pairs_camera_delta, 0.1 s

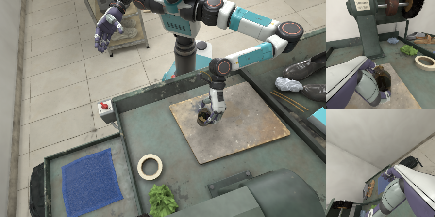R -205 -263 742, 28 87 -40, -85 41 32, 93, tips 15 -10 122, 21 103 119, 4 105 123, -13 105 119, -28 101 98. L 179 35 858, -39 61 69, -39 -79 47, 47, tips 16 -15 122, 21 -77 123, 3 -77 123, -12 -71 119, -28 -73 108. Camera 904, -11 -47 -87

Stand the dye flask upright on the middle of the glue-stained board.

R: position x=+0 y=+0 z=+0 | L: position x=+49 y=-15 z=+1 rotation rx=+0.1 ry=+0.2 rz=-0.6 grip=-15 thumb thumb_x=+0 thumb_y=-15 thumb_z=-3 index index_x=+0 index_y=+5 index_z=-1 middle middle_x=+1 middle_y=+9 middle_z=-2 ring ring_x=+0 ring_y=+0 ring_z=+0 little little_x=+0 little_y=+0 little_z=+0
